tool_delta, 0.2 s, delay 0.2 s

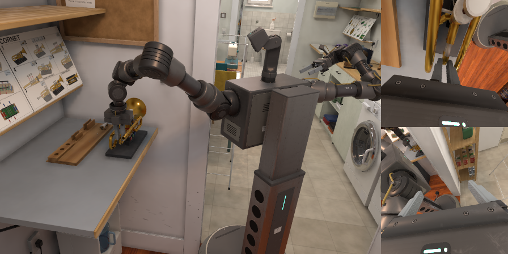R 666 398 1617, -86 49 -11, -3 18 98, 110. L -275 595 1125, 0 100 0, 99 0 -14, 12. Base. Camera 699, 2 43 90, 100 -5 0

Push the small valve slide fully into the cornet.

L516500500500500500488 B500500500
